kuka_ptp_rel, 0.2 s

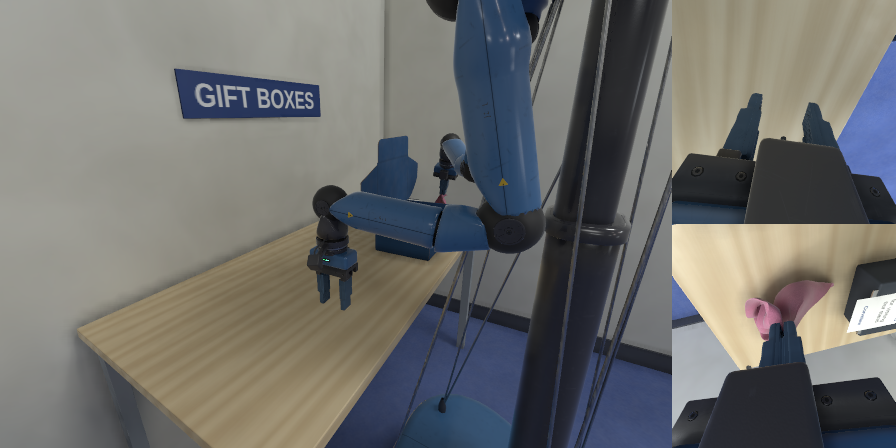R joints 59 14 92 0 -90 -150, 342 -646 161, 14 -24 -96, 99 5 14, 2. L joints 8 -21 118 0 -97 -96, 305 247 91, 0 0 -100, -100 -4 0, 45. Torso joints 797. Base. Camera -65 743 471, 56 -77 -31, -82 -57 -4

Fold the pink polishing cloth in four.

R: PTP_REL {A1 0.35, A2 -0.77, A3 6.83, A4 -0.06, A5 -2.02, A6 -0.41}
R: GRIP(5.1)
L: PTP_REL {A1 -0.09, A2 0.02, A3 -0.01, A4 -0.02, A5 -0.02, A6 0.08}
